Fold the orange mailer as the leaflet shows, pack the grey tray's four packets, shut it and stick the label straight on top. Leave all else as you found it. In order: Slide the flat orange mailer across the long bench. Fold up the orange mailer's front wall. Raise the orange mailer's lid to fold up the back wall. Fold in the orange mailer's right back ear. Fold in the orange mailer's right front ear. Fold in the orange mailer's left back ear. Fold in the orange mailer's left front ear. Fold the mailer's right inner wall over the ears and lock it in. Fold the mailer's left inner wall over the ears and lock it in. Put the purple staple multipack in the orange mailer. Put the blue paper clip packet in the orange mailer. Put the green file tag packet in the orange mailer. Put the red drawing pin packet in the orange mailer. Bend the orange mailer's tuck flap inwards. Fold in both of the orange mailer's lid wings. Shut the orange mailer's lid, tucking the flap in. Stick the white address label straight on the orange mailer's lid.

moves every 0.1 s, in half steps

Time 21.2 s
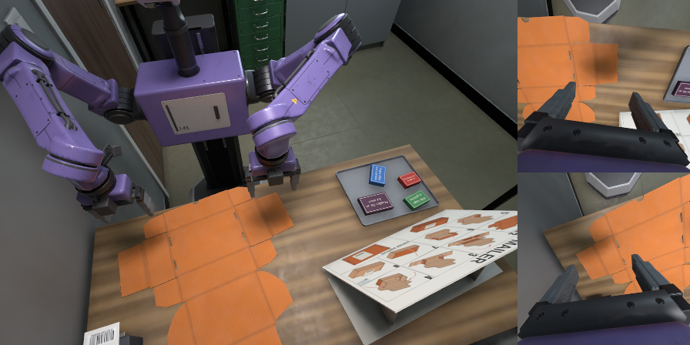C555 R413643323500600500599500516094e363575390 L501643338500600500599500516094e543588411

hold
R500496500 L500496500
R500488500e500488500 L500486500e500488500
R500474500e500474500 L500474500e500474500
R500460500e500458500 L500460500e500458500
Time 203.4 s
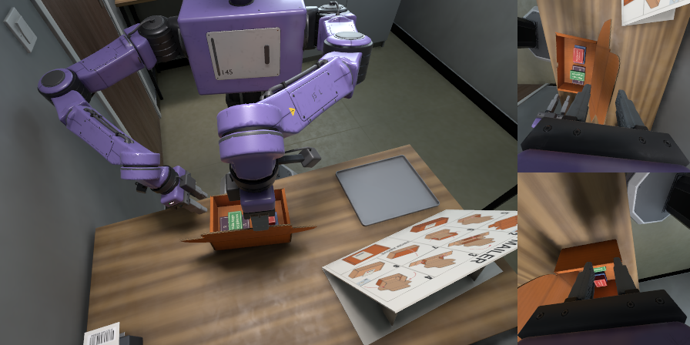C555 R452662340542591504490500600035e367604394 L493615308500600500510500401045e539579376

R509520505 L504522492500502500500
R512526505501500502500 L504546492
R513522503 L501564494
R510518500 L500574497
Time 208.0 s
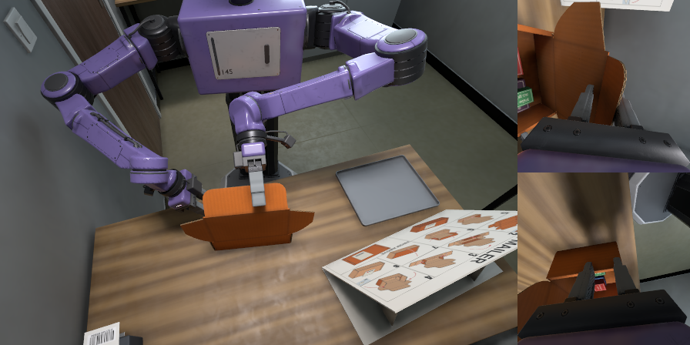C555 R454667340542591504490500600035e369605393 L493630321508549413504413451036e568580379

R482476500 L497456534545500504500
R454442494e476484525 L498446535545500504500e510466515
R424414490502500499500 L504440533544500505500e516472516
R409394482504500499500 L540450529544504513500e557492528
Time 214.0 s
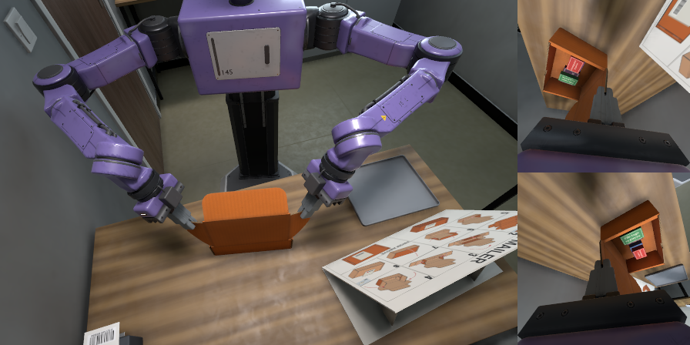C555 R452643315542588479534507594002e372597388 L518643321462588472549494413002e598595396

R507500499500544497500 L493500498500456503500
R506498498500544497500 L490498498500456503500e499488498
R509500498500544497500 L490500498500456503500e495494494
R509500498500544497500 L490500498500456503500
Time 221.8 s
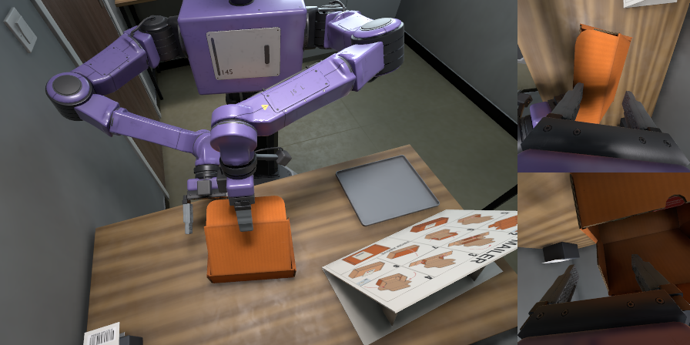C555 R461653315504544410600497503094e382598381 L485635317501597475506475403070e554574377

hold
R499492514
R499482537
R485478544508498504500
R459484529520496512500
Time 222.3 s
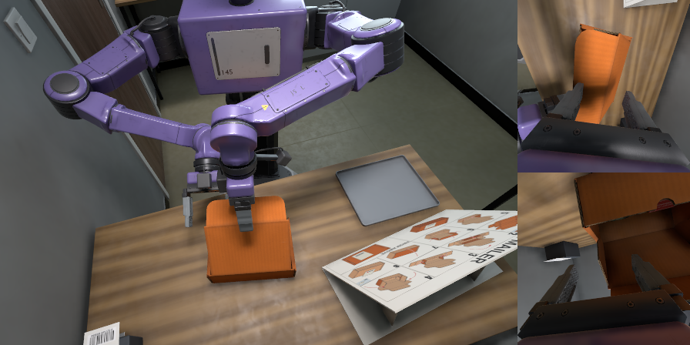C555 R460651320504545411600498504094e380597382 L485635317501597475506475403070e554574377

R441494507535490520500
R442500499547484526500
R451500497553480529500
R456498497554476531500e485460520
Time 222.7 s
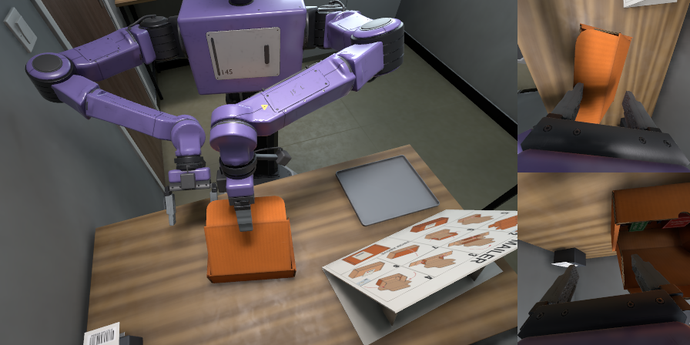C555 R450650321503567425599511513094e373589388 L485635317502597475506475404070e554574377

R455498496553470529500e490470516
R452500496551464528500e492482512
R455506490549458524500
R461514481545452523500 L500500500
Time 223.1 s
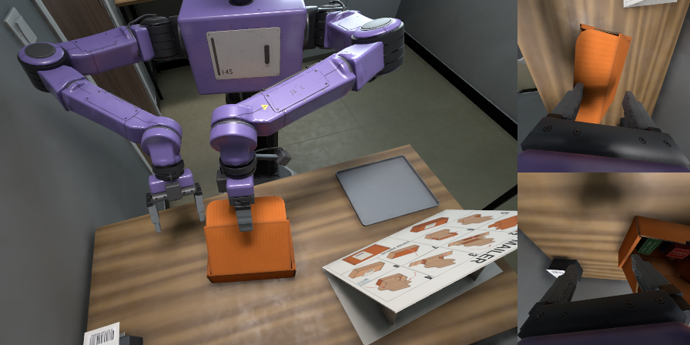C555 R441650319502587451590520539094e371585391 L485635317501597474506474404070e554574377

R480522475538446518500
R504528473534442513500
R526530475528438505500e536526462
R537530479523436499500
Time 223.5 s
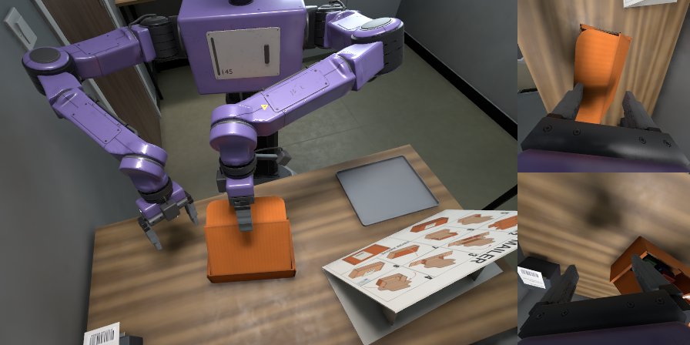C555 R440654315506595471572516567094e377586386 L485634317502597475506475404070e554574377

R541528484515436493500
R540524485511434488500
R538522487509434482500e522542482
R535522486505436478500e520548483
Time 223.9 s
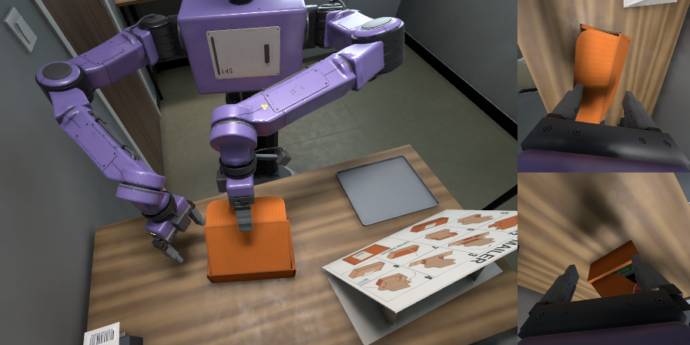C555 R448659312521597488535504594094e382592381 L485635317501597475506475404070e554574377

R534522488501438473500e518554487
R534520488500440469500
R526516491500450474500
hold
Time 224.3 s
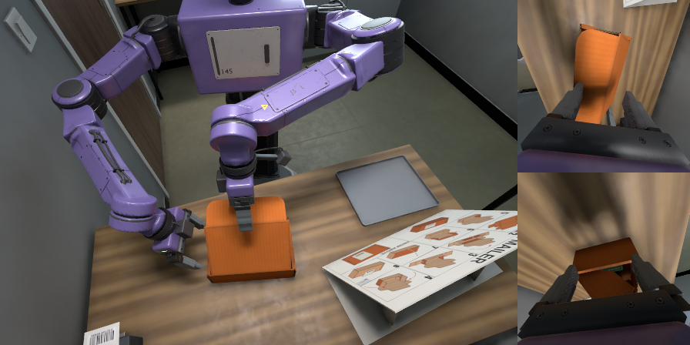C555 R454663310540592501498499600094e386601378 L485634317501597475506474404070e554574377

R506502498498490494500
R500498500499498498500
hold
hold
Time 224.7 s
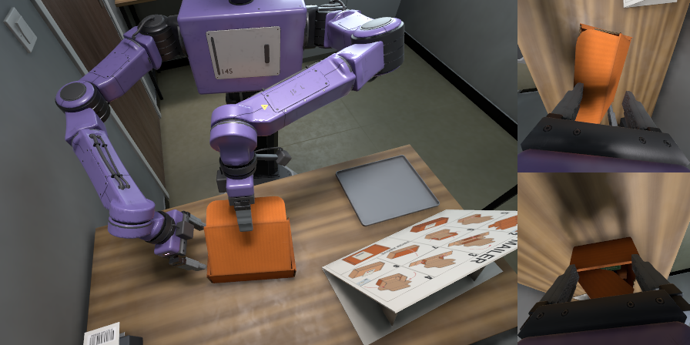C555 R454663309542591503493500600094e387602378 L485635317501597475506474404070e554574377

R504512499500502500500
R508522501 L498502501
R511528501 L498516507
R511522501 L499534514500502500500
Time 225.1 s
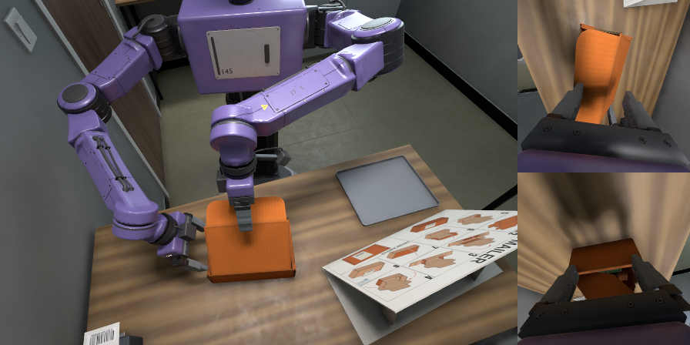C555 R456667309542591503494500600094e388603378 L485635317501597474506474404070e554574377

R507514502 L498550517e509522495
L501556514e508526494
L501554504503500500500e502530493
L502550496507500499500
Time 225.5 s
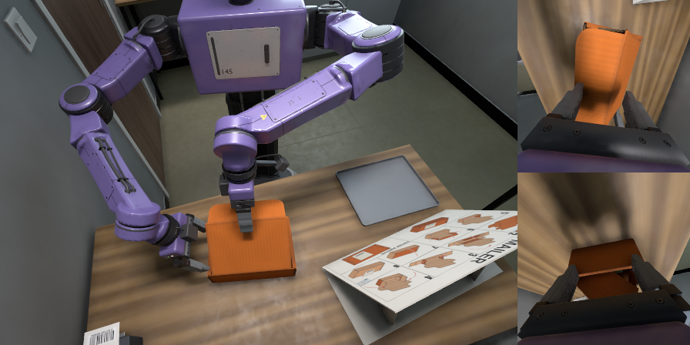C555 R456667309543590503494500600093e388604377 L484644320501597475505475403070e555578376

L501546486514500501500
R503508500 L502544480520500502500
L502542475524500501500
L503540472527500501500
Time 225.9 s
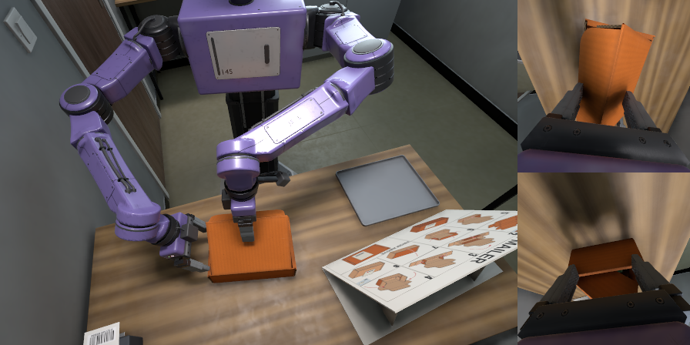C555 R456667309543590503494500600093e388604377 L485652318501599486506486401070e551584374

L502536475527500501500
L502532477524500501500
L502524483
L501522489503500500500
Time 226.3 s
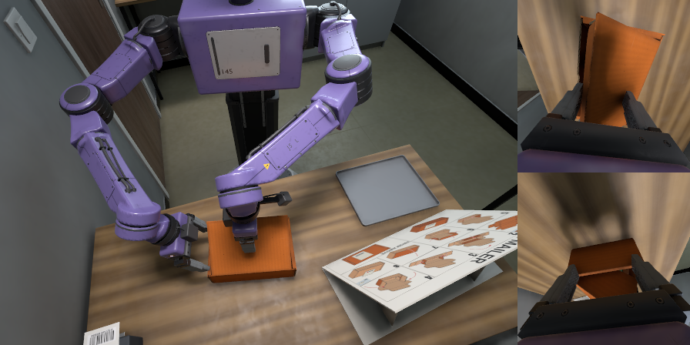C555 R456667310543590503494500600093e388604377 L485657314500600501506501400071e542591373

L502520496494500499500
L501522502489500499500
L501522507486500499500
L502524512486500499500e531500500
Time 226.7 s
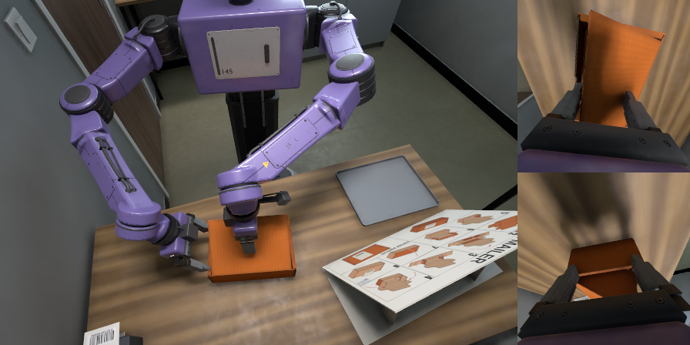C555 R456667310543590503494500600093e388604377 L485659315500600494506494400071e545590373

L501524514487500500500
L501522520492502499500
L499506537500502500500
L497490559510502500500
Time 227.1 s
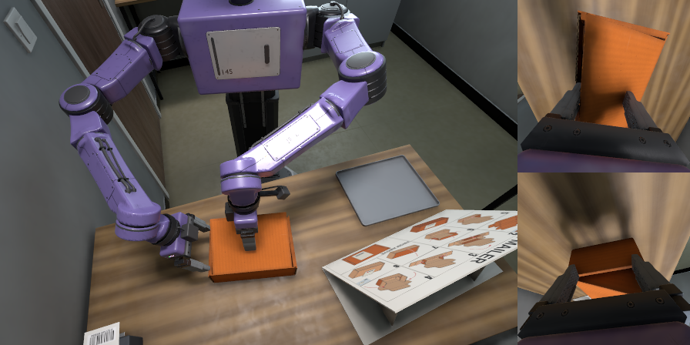C555 R456667310543590503494499600094e388604377 L485662318501599486506486401072e551589374

L494480575
L494480578508500501500e529474507
L496492555
L499508530
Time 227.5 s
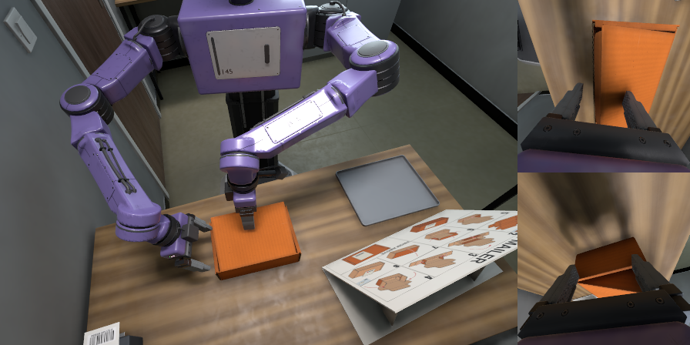C555 R457667310543590504494499600094e388604377 L484659330500600490506490401070e555584375

L499524511
L498538507
L498544504
R497504497 L500544500
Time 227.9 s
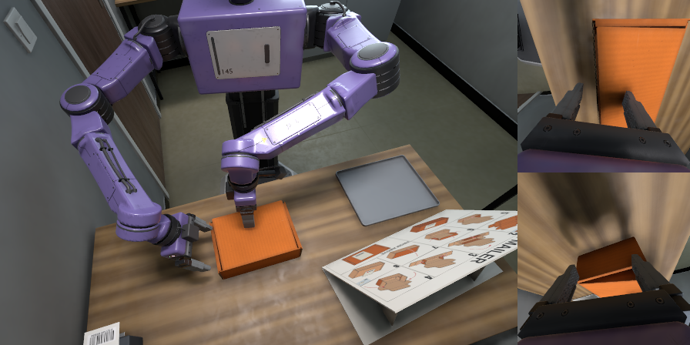C555 R457667310543590503494499600094e388604377 L484663332500600491506491401070e555586375

R487486497 L500536497
R476466496 L502526496
R463452497 L502516499
R453450497
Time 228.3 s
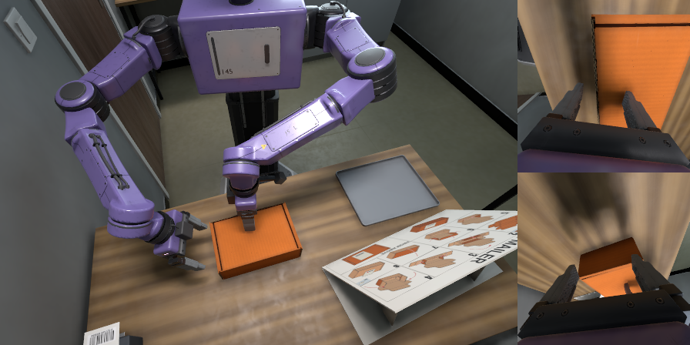C555 R453662309542591502494500600094e386602378 L484668332500600491506491401070e555588374

R448454497
R449460495e476488515 L500510500
R466474497e485498510
Re494500502
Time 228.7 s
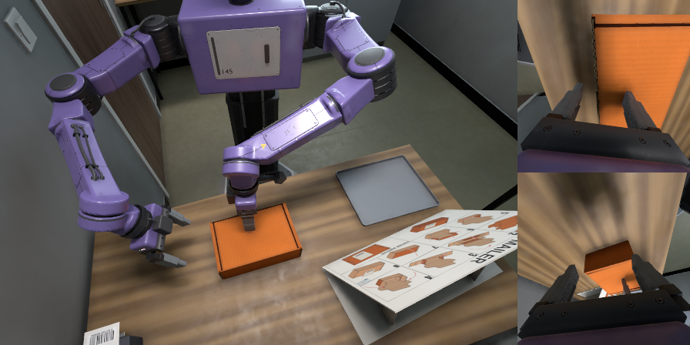C555 R444655309542591502494500600094e381599381 L484668332501599490506490401070e555588374

R496498498
hold
R500500497
hold
hold
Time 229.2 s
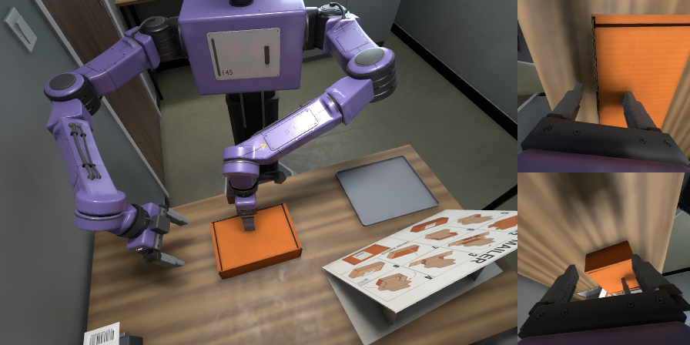C555 R444654309542591502494500600094e381599381 L484668332501599490506490401070e555588374

R500504497
hold
R500504497
hold
R500502497
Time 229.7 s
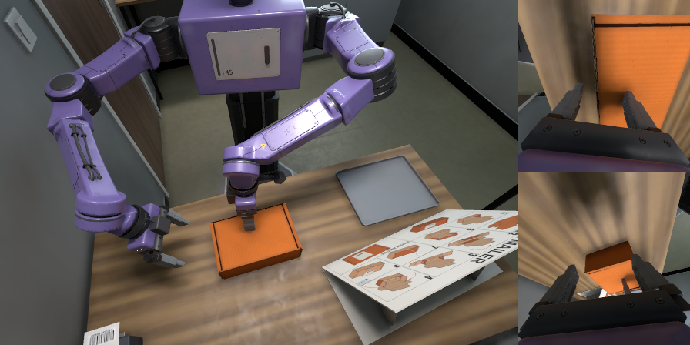C555 R444655309542591502494500600094e381599381 L484668332501599490506490401070e555588374

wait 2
R500502497501500502460 L500476500
R495500497497502503460 L508446501e514476504
R465494490479504509460 L541434500e547466513
R431486482457506517473 L583450504e579474520
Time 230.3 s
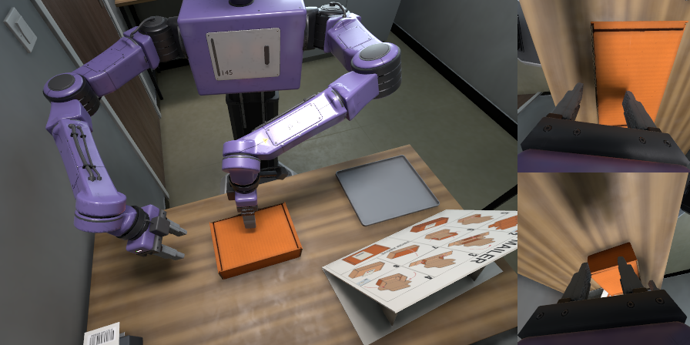C555 R442655308540591499495503600048e380598382 L486661332500600491506491401070e558585375

R407482473442508524500e427494563 L612466506e598478530
R405484464438508525500e433500563 L619470505e600486536
R411492449438508525500e448506553 L619472503e598490543
R418504436439510527500e465510539 L621474501e594494547
